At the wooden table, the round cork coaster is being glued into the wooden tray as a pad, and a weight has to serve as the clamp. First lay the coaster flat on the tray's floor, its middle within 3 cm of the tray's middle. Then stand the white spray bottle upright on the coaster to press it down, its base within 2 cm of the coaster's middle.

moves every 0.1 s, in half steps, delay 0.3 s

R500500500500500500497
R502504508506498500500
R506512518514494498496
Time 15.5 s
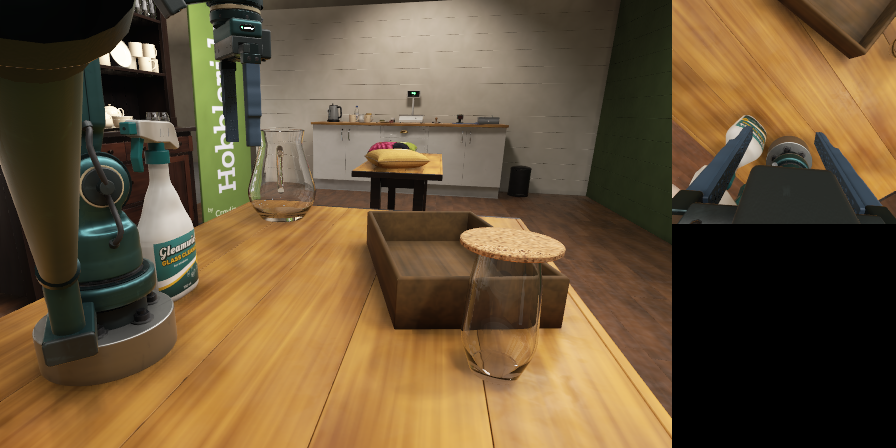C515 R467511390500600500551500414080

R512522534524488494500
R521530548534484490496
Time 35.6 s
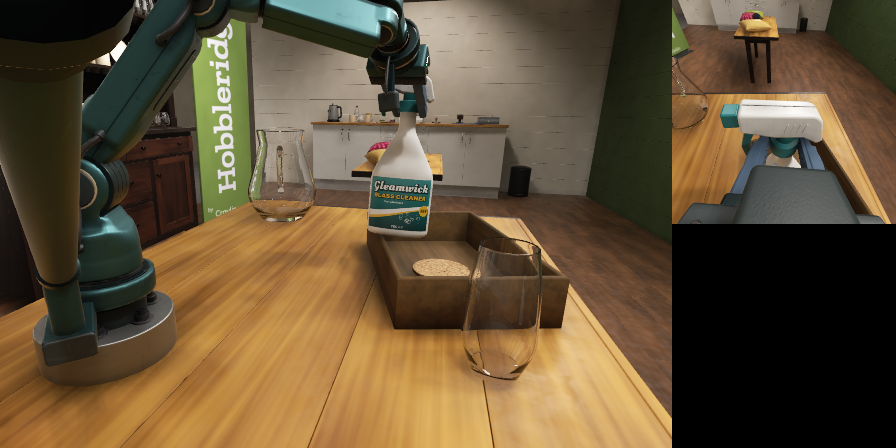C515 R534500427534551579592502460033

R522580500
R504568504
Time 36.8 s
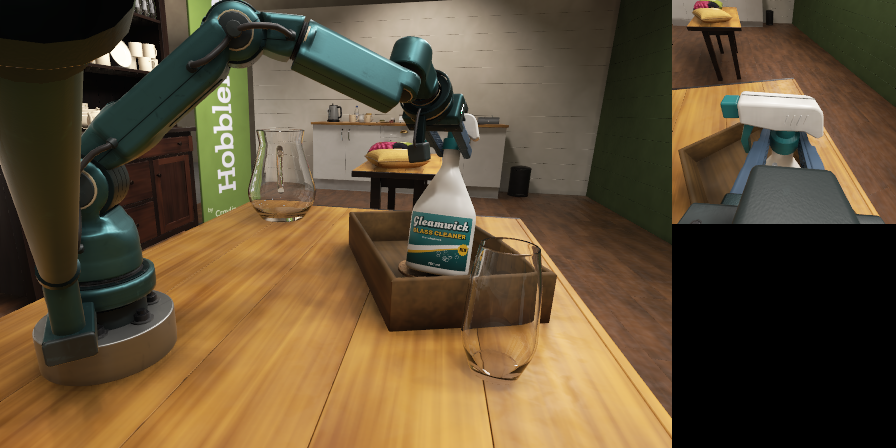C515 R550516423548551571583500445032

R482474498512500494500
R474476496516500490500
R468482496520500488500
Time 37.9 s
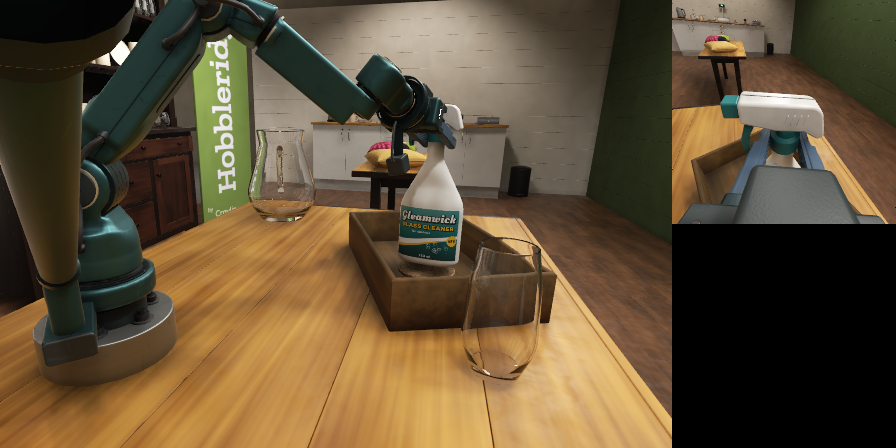C515 R543512422551535578583501445032

R498506498
R498514498
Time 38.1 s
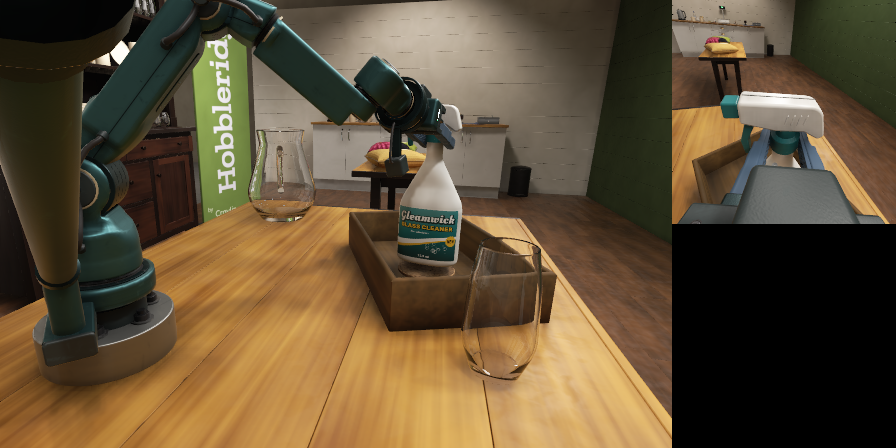C515 R543512422551534579584501445032

R498520498
R498518500
R498512500
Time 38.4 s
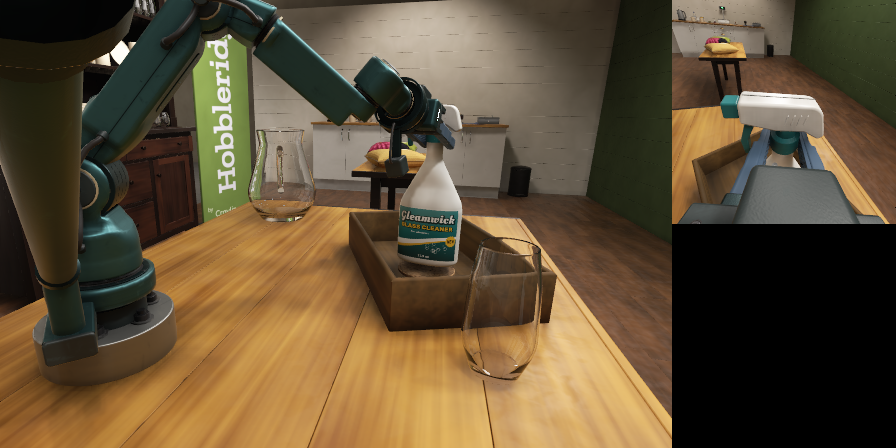C515 R542513422552534579584501445032

R498508500502502498510
R498502500502502498509
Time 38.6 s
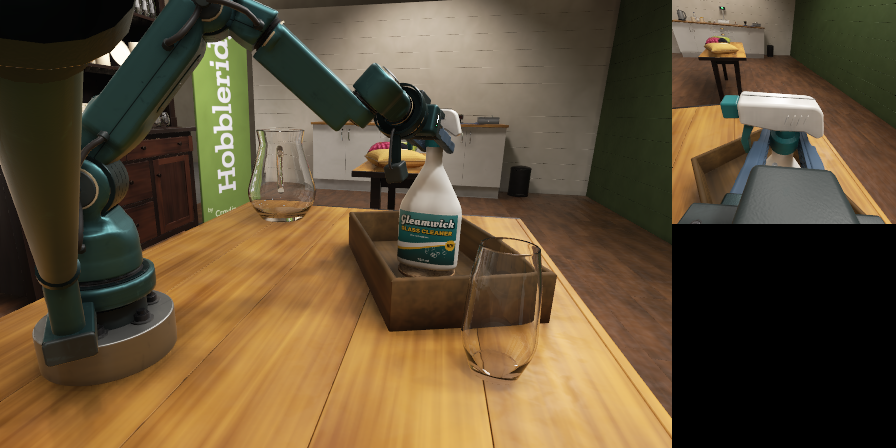C515 R542515422552534579584501445032

hold
hold
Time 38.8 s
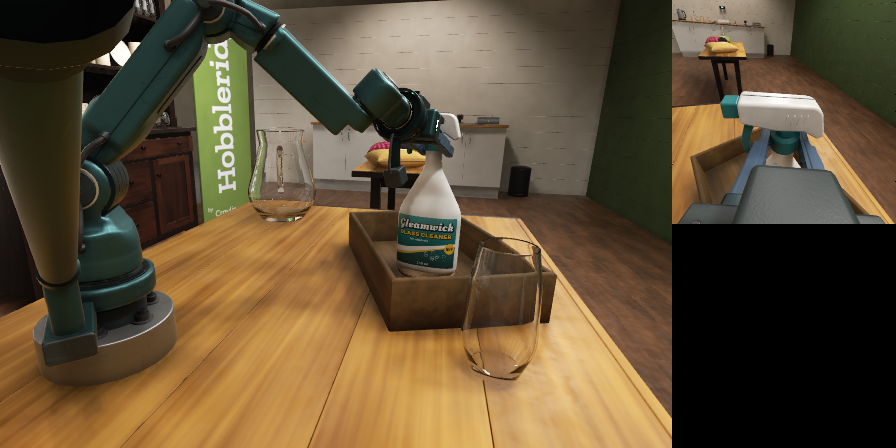C515 R542516422552534579583501445037

hold
hold
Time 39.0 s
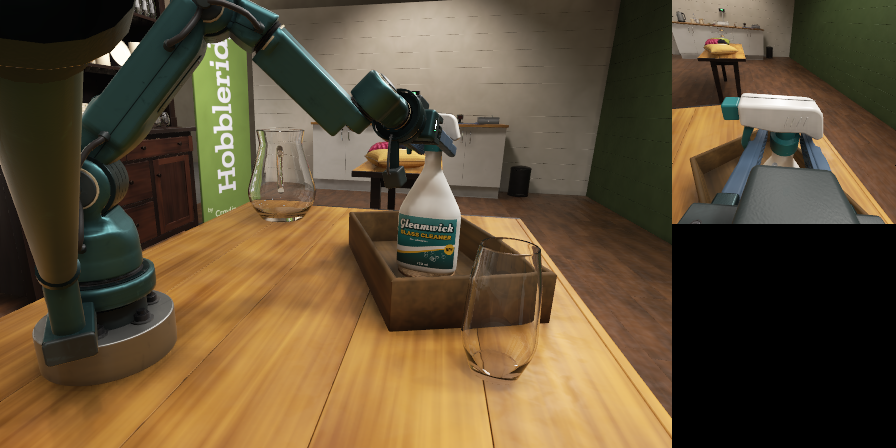C515 R542515422552533579583500444041

hold
hold
R494502488
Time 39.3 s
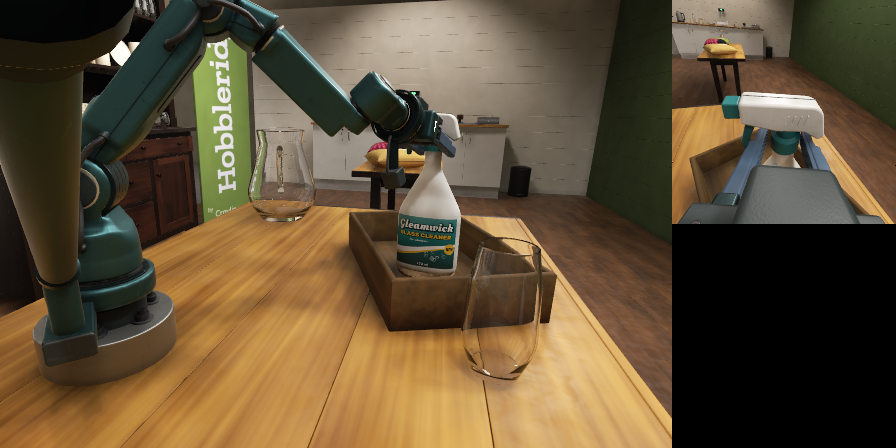C515 R542516422552533579583500444041

R484500472
R471500452
R459500437
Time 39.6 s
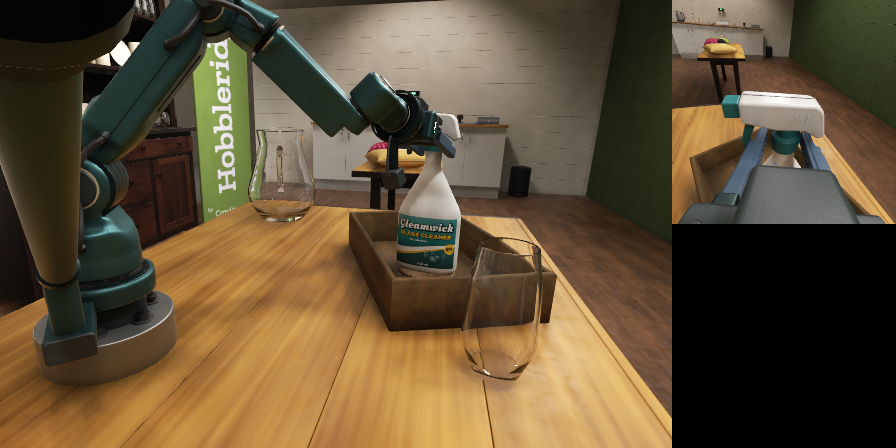C515 R542516422552533578583500444041

R449500423
R443500415
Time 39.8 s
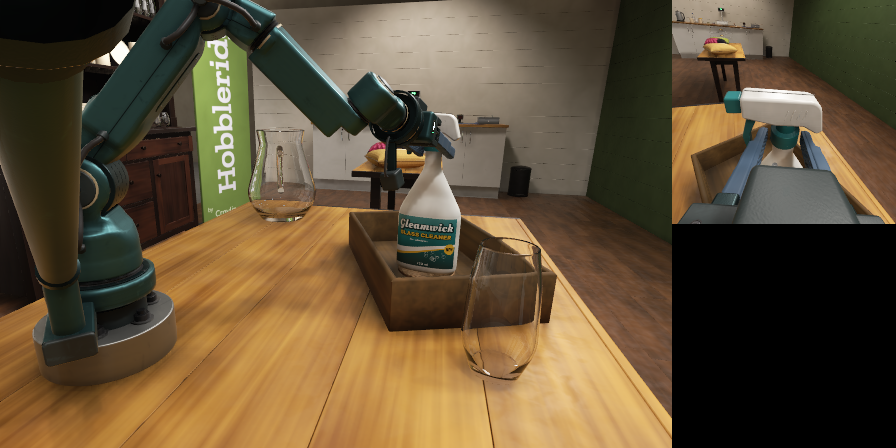C515 R541516419553533578583500444041

R445500421
R453500437
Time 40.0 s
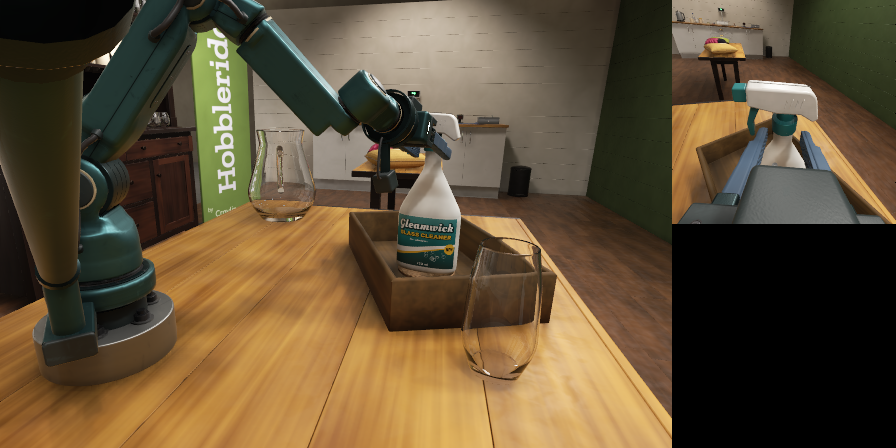C515 R538516414553533578583500444041

R469502460
R484502480
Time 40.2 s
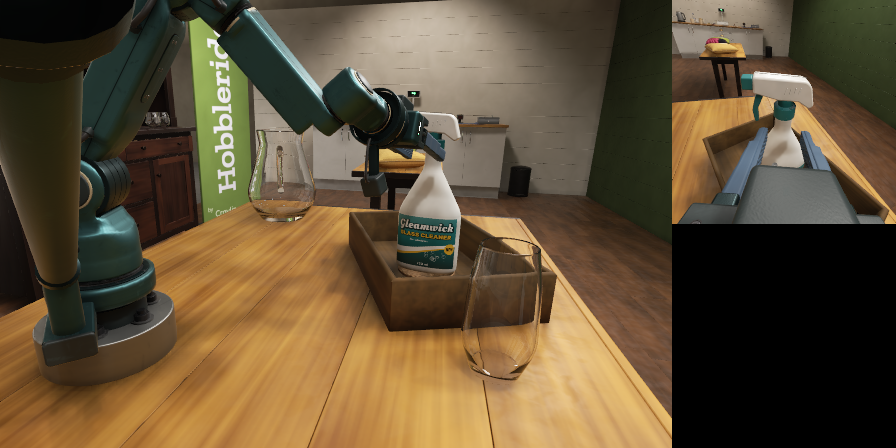C515 R533516407553533578583500444041

hold
hold
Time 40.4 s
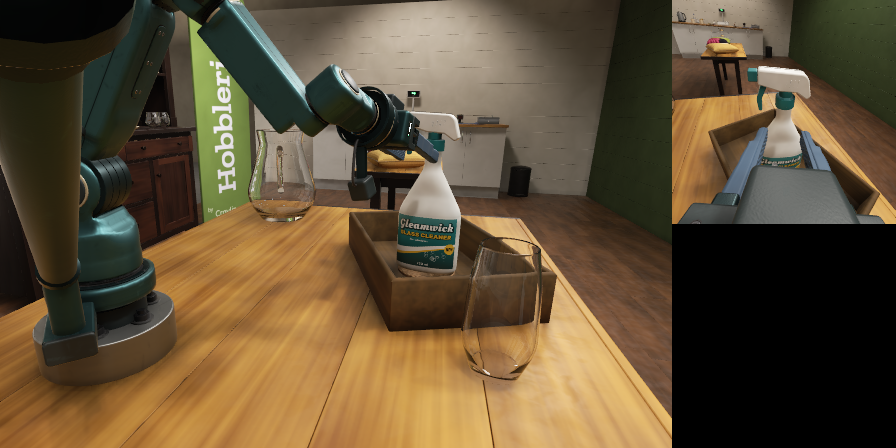C515 R529516402553533578583500444041

hold
hold
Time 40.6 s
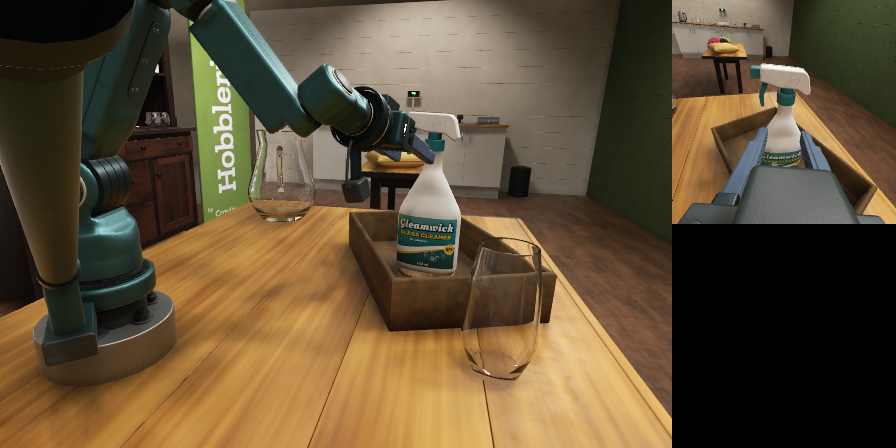C515 R528516401553533578583500444041

hold
hold
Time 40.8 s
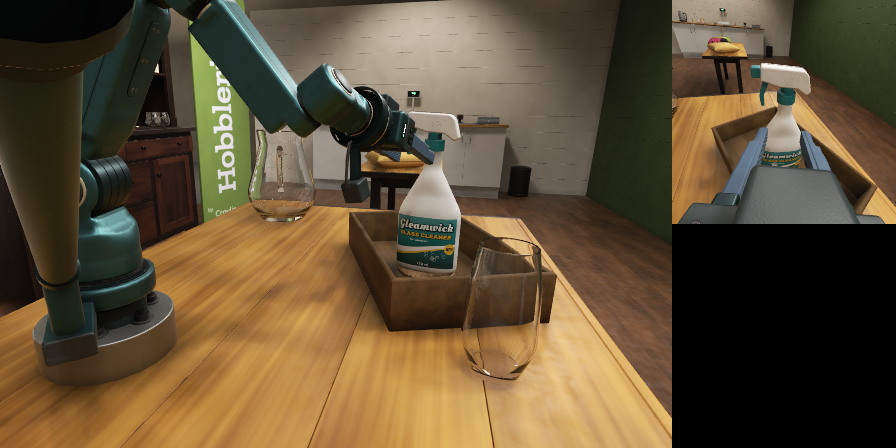C515 R528516401552533578583500444041

hold
hold
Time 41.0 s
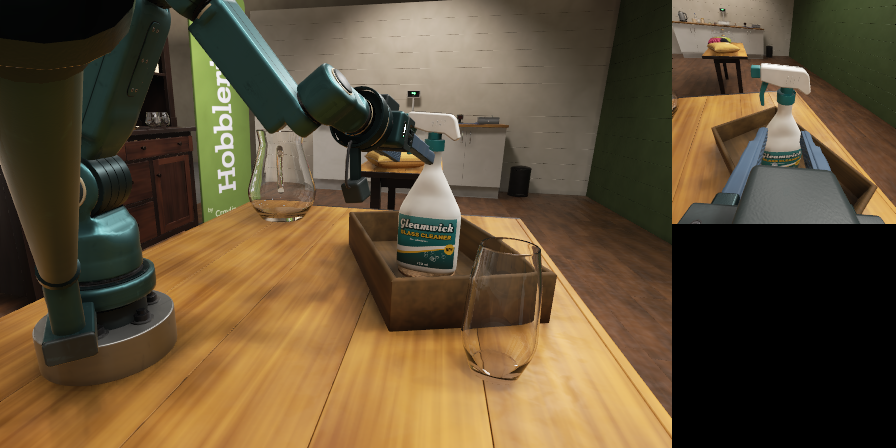C515 R528516401552533578583500444041

hold
hold
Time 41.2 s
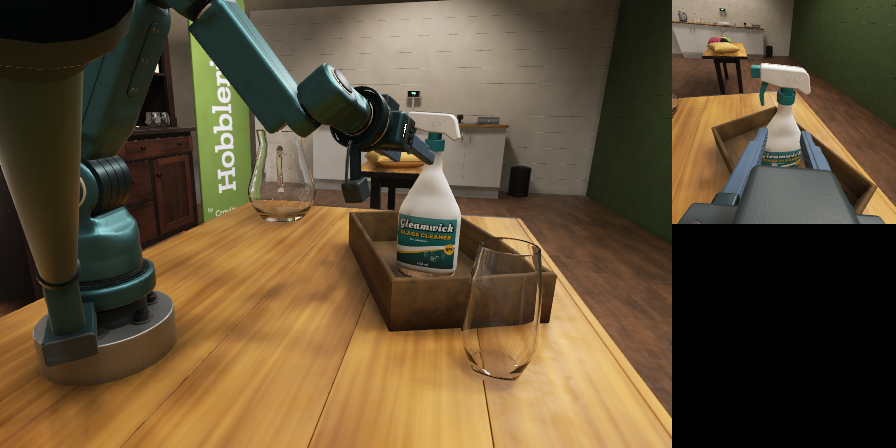C515 R528516401552533578583500444041

hold
hold
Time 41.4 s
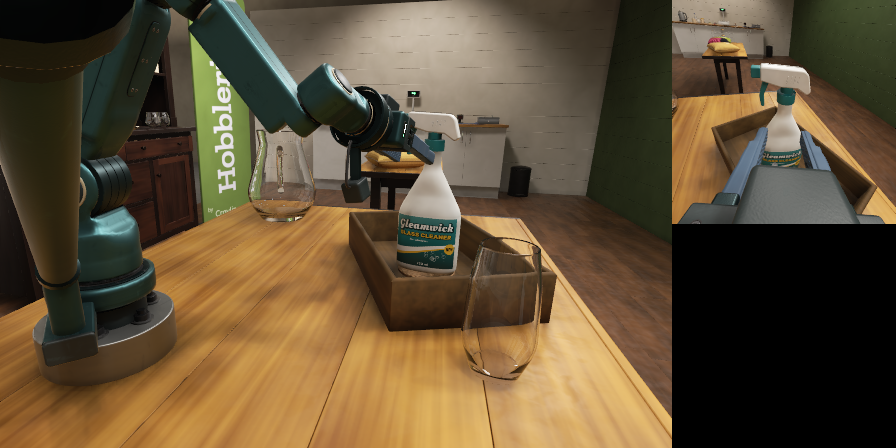C515 R528516401552533578583500444041

done
